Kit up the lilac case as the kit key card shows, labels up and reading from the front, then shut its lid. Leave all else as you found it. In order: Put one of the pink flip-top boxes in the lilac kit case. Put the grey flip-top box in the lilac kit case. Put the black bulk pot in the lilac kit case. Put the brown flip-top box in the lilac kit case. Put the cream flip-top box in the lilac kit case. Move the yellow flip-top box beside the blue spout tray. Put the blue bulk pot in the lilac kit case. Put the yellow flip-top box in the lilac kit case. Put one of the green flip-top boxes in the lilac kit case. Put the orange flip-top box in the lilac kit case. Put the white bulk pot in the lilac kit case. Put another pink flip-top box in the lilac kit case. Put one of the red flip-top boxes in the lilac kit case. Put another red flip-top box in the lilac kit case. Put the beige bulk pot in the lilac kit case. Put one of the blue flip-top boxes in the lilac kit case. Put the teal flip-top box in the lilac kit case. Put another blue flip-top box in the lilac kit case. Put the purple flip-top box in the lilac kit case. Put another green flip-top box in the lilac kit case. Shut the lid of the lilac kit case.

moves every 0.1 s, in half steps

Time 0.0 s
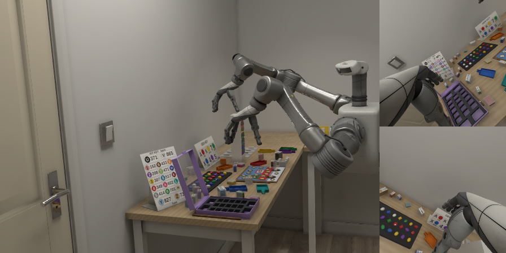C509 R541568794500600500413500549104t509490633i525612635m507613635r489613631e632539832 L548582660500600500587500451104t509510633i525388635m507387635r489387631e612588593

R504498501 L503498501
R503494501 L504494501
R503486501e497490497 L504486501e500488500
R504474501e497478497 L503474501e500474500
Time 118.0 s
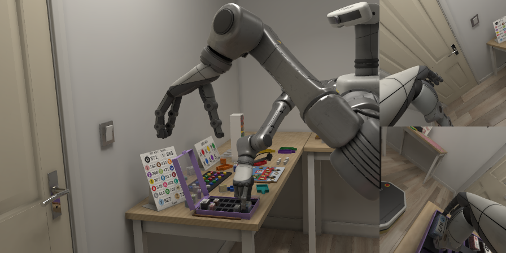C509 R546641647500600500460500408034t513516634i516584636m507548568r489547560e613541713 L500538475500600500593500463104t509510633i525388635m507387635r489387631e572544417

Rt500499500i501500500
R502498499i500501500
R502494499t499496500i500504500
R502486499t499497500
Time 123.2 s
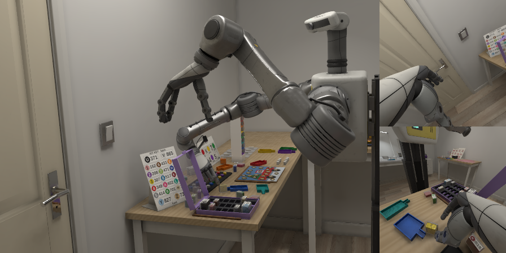C509 R522638720549586510516503401018t515527634i517574635m507547581r489543571e566556739 L497538531500600500593500463104t509510633i525388635m507387635r489387631e568544473

R524520503
R529526505
R529526505
R525520505
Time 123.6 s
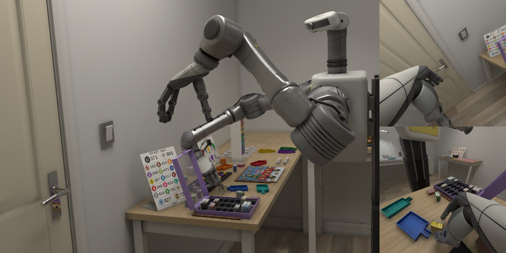C509 R527643720549586510516503401018t515527634i517575635m507547581r489543571e570558742 L497538531500600500593500463104t509510633i525388635m507387635r489387631e568544473

R516512503
R509506501
hold
hold
hold
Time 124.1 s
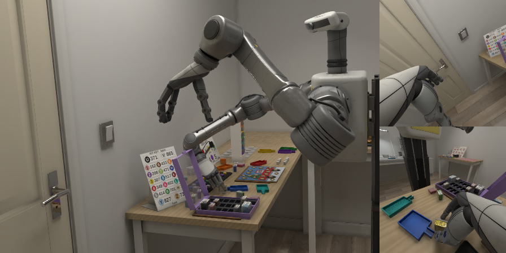C509 R529645721549586510516503401018t515527634i517575635m507547581r489543571e571559743 L497538531500600500593500463104t509510633i525388635m507387635r489387631e568544473

Rt501504500i500497500
Rt501507500i500494500
Rt501510500i500491500
Rt500501500i500499500
Rt500505499i500494499m500500498r500500499
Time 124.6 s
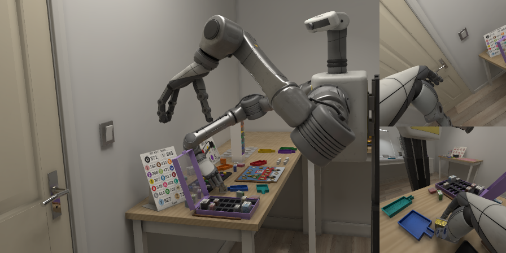C509 R529645721549586510516503401008t516534634i517568636m507547581r489543571e571559743 L497538531500600500593500463104t509510633i525388635m507387635r489387631e568544473

Rt500510497i501490497m500500496r500500497
Rt501513496i502487496
Rt501512497m500500497r500500497
R503494501t501512497m500500497r500500497
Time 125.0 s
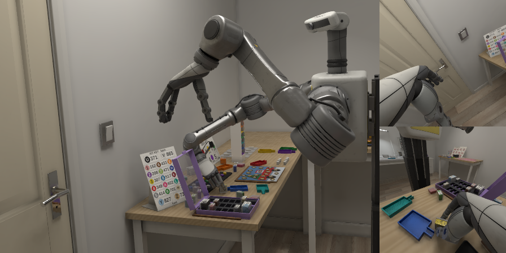C509 R529645721549586510516503401005t516535634i517566635m507547577r489544569e571559743 L497538531500600500593500463104t509510633i525388635m507387635r489387631e568544473

R503484501t500511497m500500497r500500497e496490499
R503474501t501512497m500500497r500500497e499478503
R503466501t501511497m500500497r500501497
R503470501t501512497m500500497r500501497
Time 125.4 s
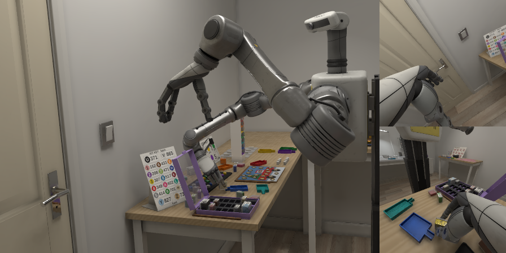C509 R529641721549586511516503401005t516535634i517566635m507547573r489544564e571555744 L497538531500600500593500463104t509510633i525388635m507387635r489387631e568544473

R504484501t501511497m500500497r500501497
Rt501511497m500500497
R503498501t501511497m500500497r500501498
Rt501511497m500501498
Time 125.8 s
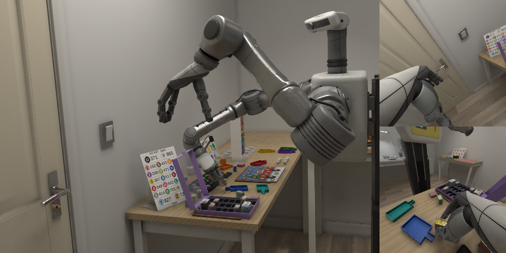C509 R529639721549586510516503401005t516535634i517566635m507547570r489545562e572554745 L497538531500600500593500463104t509510633i525388635m507387635r489387631e568544473

R508490504502504506500t501511497m500501498r500502499
R518478511507508515500t501511497
R532472519514514525500t501511497
R543476522521520533500t501511497
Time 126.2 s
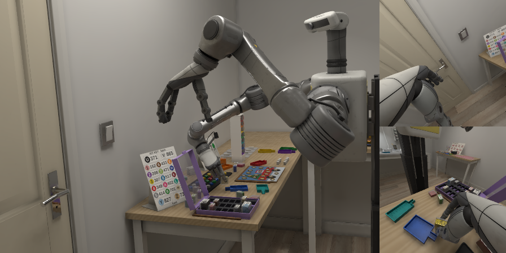C509 R531636722544589512512508401006t516535634i517566635m507548567r489547560e580547753 L497539531500600500593500463104t509510633i525388635m507387635r489387631e568544473

R545482523523526539500t501511497e598432567
R544488524524528542500t501511497e605434556
R543492522524530542500t501511497
R543494522524530542500t501511497
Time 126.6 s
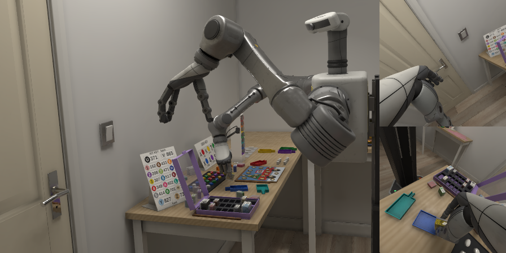C509 R539633728518595526484529406006t516535634i517566635m507548567r489547560e602534765 L497538531500600500593500462104t509510633i525388635m507387635r489387631e568544473

R540494520523530543500t501511497
R539498517523532543500t501511497
R539500515520532542500t501512497
R537502515521530544500t501512497
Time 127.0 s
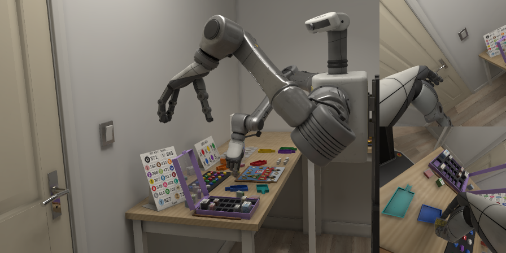C509 R546632733497592540453534418006t516535634i517566635m507548567r489547560e623532771 L497538531500600500593500463104t509510633i525388635m507387635r489387631e568544473

R535504516521528544500t501511497
R535506516521528546500t501511496
R534508514519528546500
R536512513519528546500
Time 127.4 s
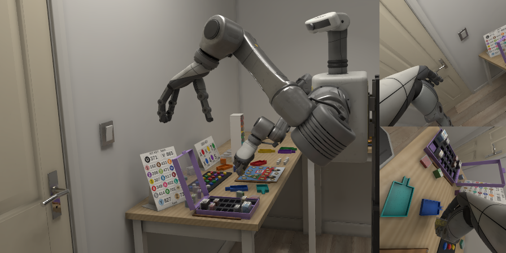C509 R553633736479581555428525435006t516536634i517566635m507548567r489547560e642545772 L497538531500600500593500463104t509510633i525388635m507387635r489387631e568544473

R535514512519526546500
R535518512521522546500
R533520510521520544500
R530524509519516538500
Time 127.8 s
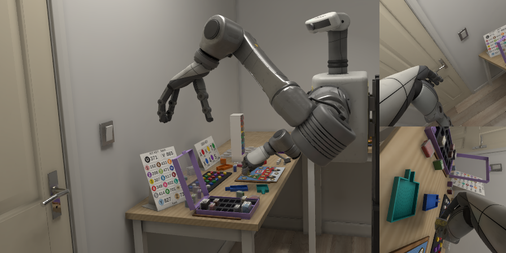C509 R559635738466564569413507450006t516536634i517566635m507548567r489547560e653560770 L497538531500600500593500463104t509510633i525388635m507387635r489387631e568544473

R527528506516512530500
R523534505513510521500
R514530504508506512500
R507516502
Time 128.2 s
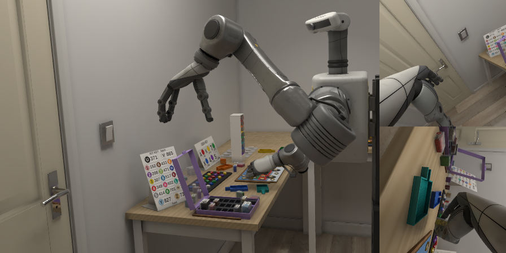C509 R563640739461552576410497456006t516536634i517566635m507548567r489547560e657571766 L497538531500600500593500463104t509510633i525388635m507387635r489387631e568544473

hold
hold
hold
R501512502e493504498
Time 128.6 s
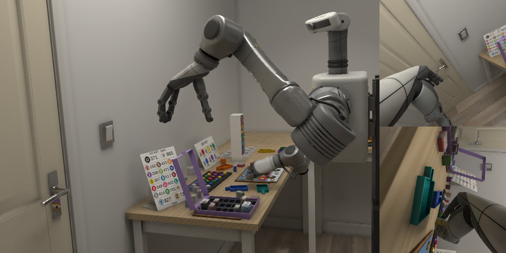C509 R564641739461551577410496456006t516536634i517566635m507548567r489547560e657571766 L497538531500600500593500463104t509510633i525388635m507387635r489387631e568544473

R501526504e492514494
R501528504e496518493
R503522501e496516495
R502514499e495508497
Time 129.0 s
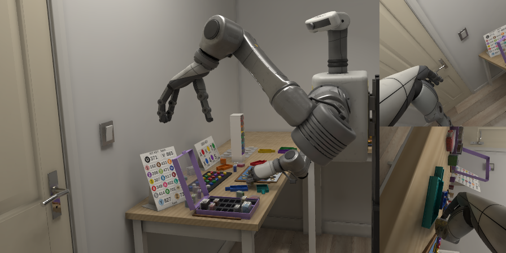C509 R563646739461551577410496457006t516536634i517566635m507548567r489547560e656574765 L497538531500600500593500463104t509510633i525388635m507387635r489387631e568544473

R502508499
hold
R503500501
R503500501
hold
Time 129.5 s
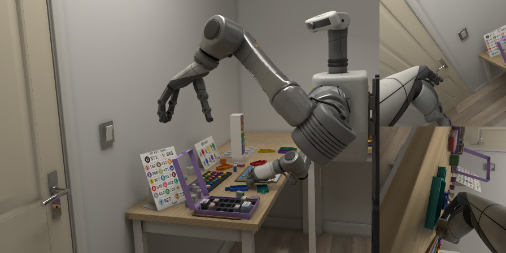C509 R563648739461551577410496456006t516536634i517566635m507548567r489547560e656575765 L497538531500600500593500463104t509510633i525388635m507387635r489387631e568544473

R502500499501500502500t501508498i501492498
R502498499t500503499i500497499
Rt500499500i500501500
hold
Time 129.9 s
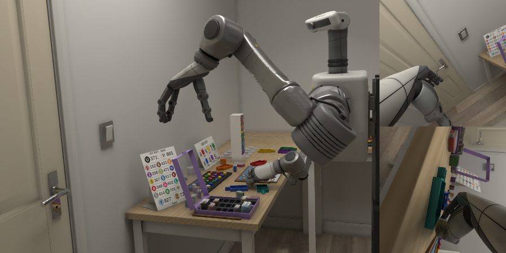C509 R564647739460550577410496456007t516535634i517567635m507548567r489547560e656575765 L497538531500600500593500463104t509510633i525388635m507387635r489387631e568544473

Rt500499500i500501500
R501496502t500499500
R503494501t499497500i500503500
R502490499t499494500i500505500m500499503r500499503
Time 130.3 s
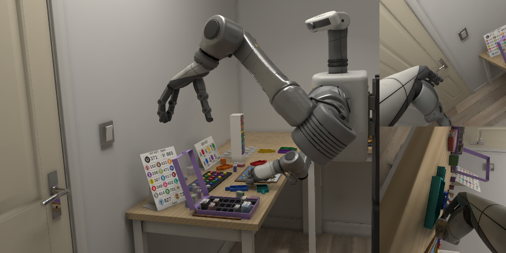C509 R563647739460550577410496456010t516533634i517569635m507548567r489547560e656575765 L497538531500600500593500463104t509510633i525388635m507387635r489387631e568544473

R502482499m500499506r500497506
R500466500499500498500i499503500m500500508r500497507
R500454500498498494500m500500507r500498507
R494446502489494480500t500499500m500500506
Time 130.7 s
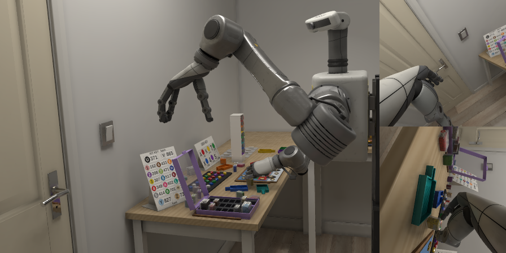C509 R563641739461552576410497456017t515528634i516574635m507548575r489544568e657570767 L497538531500600500593500463104t509510633i525388635m507387635r489387631e568544473

R489444504482488466500m500499504r500500503
R489448504479482456500m500500502r500500502
R491458505481478454500m500500502
R494466506483476455500
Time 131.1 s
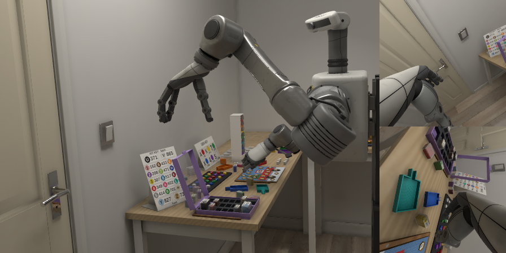C509 R561631740471571564418517445017t515527634i516574635m507547579r489543571e654549771 L497538531500600500593500463104t509510633i525388635m507387635r489387631e568544473

R496472508486474456500
R499480509488472456500
R501486510490468457500
R504492511491462461500
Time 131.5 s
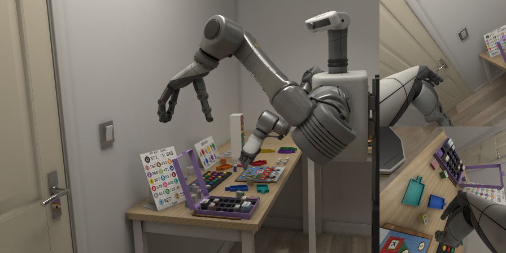C509 R561628741482582554437532430017t515527634i516574635m507547580r489543571e648533772 L497538531500600500593500463104t509510633i525388635m507387635r489387631e568544473

R506498511493458465500
R508504510490452470500
R512510511487448475500
R512514511483446480500
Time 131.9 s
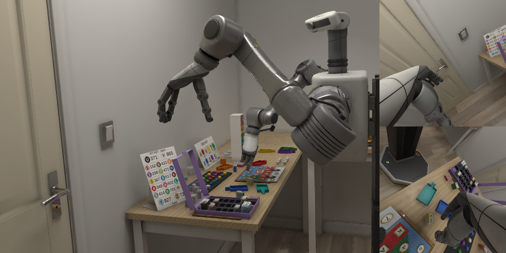C509 R562628743485590541477537410017t515527634i516574635m507547580r489543571e641525771 L497538531500600500593500463104t509510633i525388635m507387635r489387631e568544473

R512518511478444484500
R511522509473444488500
R508522506468446492500e456520502
R507522502467454494500e456528502
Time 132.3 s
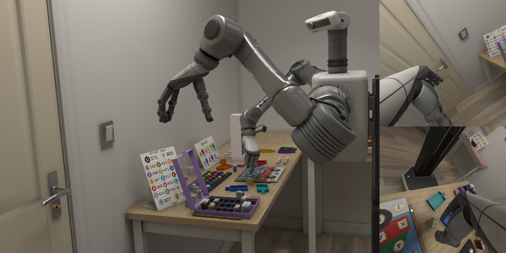C509 R563632743479597515518519404017t515527634i516574635m507547580r489543571e634525771 L497538531500600500593500463104t509510633i525388635m507387635r489387631e568544473

R504520501469462495500
R501518497475470495500
R501514496482480495500
R501510497491490497500
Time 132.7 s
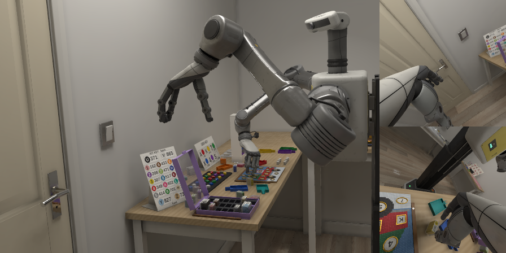C509 R563636742481598492540500408017t515527634i516574635m507547580r489543571e627532772 L497538531500600500593500463104t509510633i525388635m507387635r489387631e568544473

R502504499497496499500
hold
hold
hold
hold
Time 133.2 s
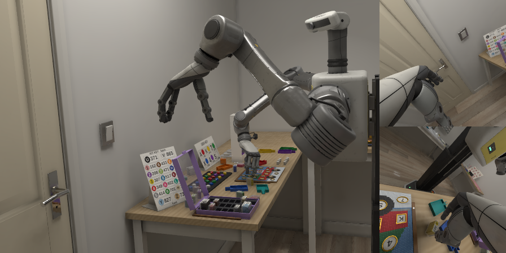C509 R563636742481598491541499409017t515527634i516574635m507547580r489543571e626533772 L497538531500600500593500463104t509510633i525388635m507387635r489387631e568544473

R501506497500502500500t499495500i500505500
R500512494t499492500i500508500
R501516496500502500500
R499516498
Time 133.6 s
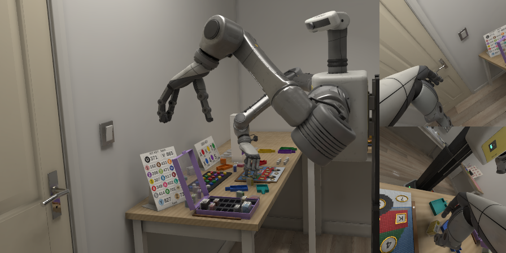C509 R563639741482598491540499408028t514520634i516581635m507547580r489543571e625534772 L497538531500600500593500463104t509510633i525388635m507387635r489387631e568544473

R500518500
R502520499
R503518501
R503512501
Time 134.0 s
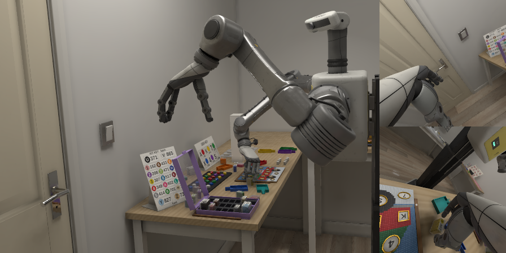C509 R563643741482598491540499408029t513519634i516582635m507547580r489543571e624537771 L497538531500600500593500463104t509510633i525388635m507387635r489387631e568544473

hold
R502500499
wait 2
Rt500503500i500497500
Rt501504500i500496500
Rt501504500i500496500
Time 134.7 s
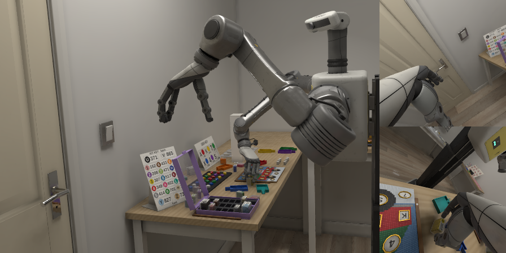C509 R563644741481598491540499408024t514523634i516579635m507547580r489543571e623538771 L497538531500600500593500463104t509510633i525388635m507387635r489387631e568544473

Rt501504500i500496500
Ri500496500
Rt500503500i500496500
Rt501503500i500496500
hold
Rt500501500
Rt500506499i501493499m500500498r500500498
Rt501511498i502489497m500500496r500500497
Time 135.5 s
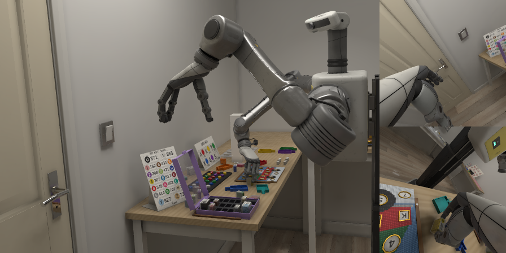C509 R563644741481598491540499408018t515526634i517574635m507547579r489543570e623537771 L497538531500600500593500463104t509510633i525388635m507387635r489387631e568544473

Rt501512497i502488497r500500497
R502494499t501513497i501488497m500500497r500500497
R502486499t501513497m500500497r500500497
R502476499t501513497m500500497r500500497e502484499
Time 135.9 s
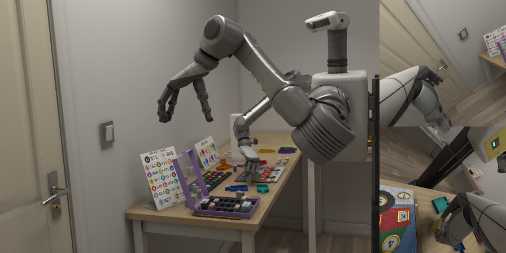C509 R563642741481598491540499408017t515527634i516573635m507547575r489544566e624537771 L497538531500600500593500463104t509510633i525388635m507387635r489387631e568544473

R502466499t501513497m500500497r500500497e502476499
R502470499t501512497m500500497r500501497
R502482499t501512498m500500497r500501497
Rt501512498m500500497r500501497
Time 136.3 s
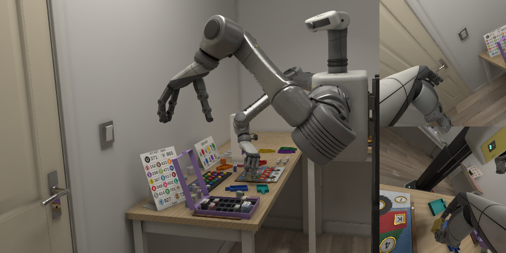C509 R563637741481598491540499408017t515527634i516573635m507547571r489544563e625533771 L497538531500600500593500463104t509510633i525388635m507387635r489387631e568544473

Rt501512498m500500497r500501498
Rt501513497m500501498
R498492486502504499500t501513497m500501498r500502499
R490478463507510496500t501512497i502488497m500501499
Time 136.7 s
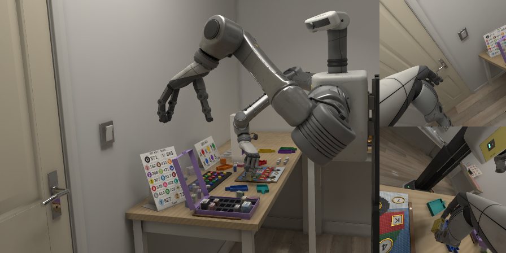C509 R562636739482598492538500408018t515527634i516573635m507548568r489546561e625533771 L497538531500600500593500463104t509510633i525388635m507387635r489387631e568544473

R480472433512518492500t501512497
R471476404516524491500t501512497e461476492
R465482387515528493500t500512497e443480487
R463484380513530496500t500512497e431484483
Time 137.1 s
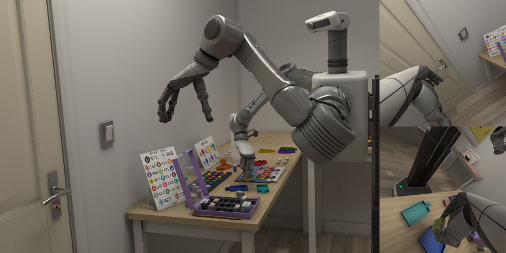C509 R555632719488599506521509403018t515527634i517573635m507548568r489547560e617528770 L497538531500600500593500463104t509510633i525388635m507387635r489387631e568544473

R460486378510530497500t500512497e424488479
R460488378507530502500t500512497e417492472
R458492379504528505500t500512497
R459492381503528510500t500512497
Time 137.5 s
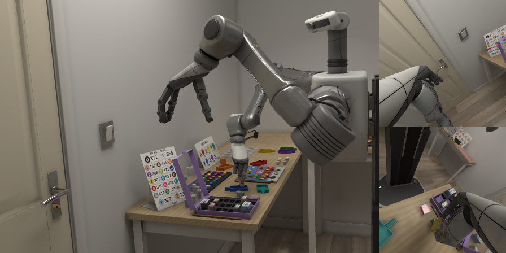C509 R547630697491599514502514401018t515527634i517573635m507548568r489547560e600526764 L497538531500600500593500463104t509510633i525388635m507387635r489387631e568544473

R459494381502528514500t500512497
R460496378502528518500t500512497
R457500382501526523500t500512497
R456504386501526527500t500512498
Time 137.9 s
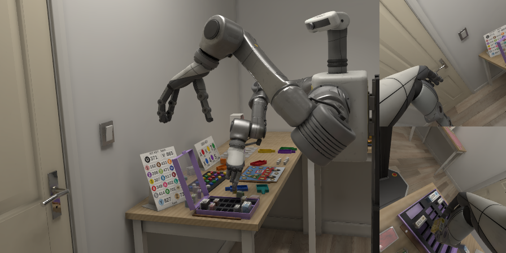C509 R536629668482596520479516404018t515527634i517573635m507548568r489547560e586543758 L497538531500600500593500463104t509510633i525388635m507387635r489387631e568544473

R457508396503526528500t500512498
R461512407504524530500t501512497
R469520430502518527500t501513497
R482530458502512520500t501512497
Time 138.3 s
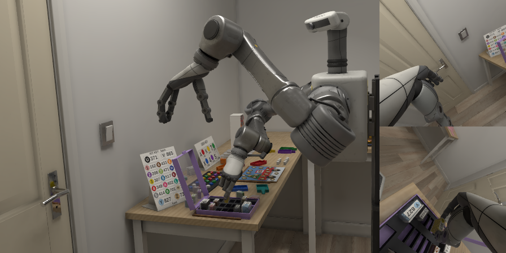C509 R528633650469591526462513408018t515527634i517573635m507548568r489547560e576566745 L497539531500600500593500463104t509510633i525388635m507387635r489387631e568544473

R492528482502508512500t501512497
R499516496t501512497
Rt501512497
R501502502501500502500t501512497
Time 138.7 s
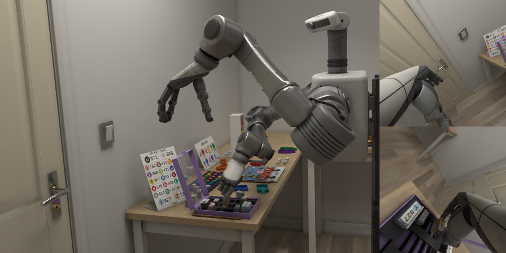C509 R527635649466590527459512409018t515527634i517573635m507548568r489547560e576573742 L497538531500600500593500463104t509510633i525388635m507387635r489387631e568544473

Rt501512497
Rt501512497
R501498504t501512497
Rt501512497
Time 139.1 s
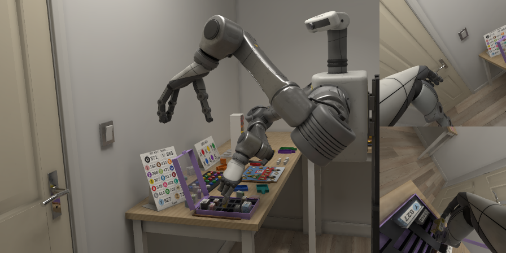C509 R527636649466590528459512410018t515527634i517573635m507548568r489547560e576574742 L497538531500600500593500463104t509510633i525388635m507387635r489387631e568544473

R501502504t501512498
R501510502t501512498
R501514502t501512498
R501514502t501512497
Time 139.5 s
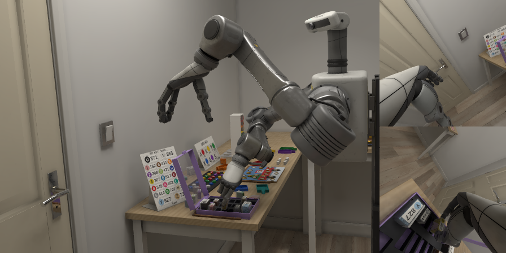C509 R527638650466590528459512410018t515527634i517573635m507548568r489547560e577575742 L497538531500600500593500463104t509510633i525388635m507387635r489387631e568544473

R503510501t501512497
R504508501t501512497
R506504498t501512497
R504502494t501512497
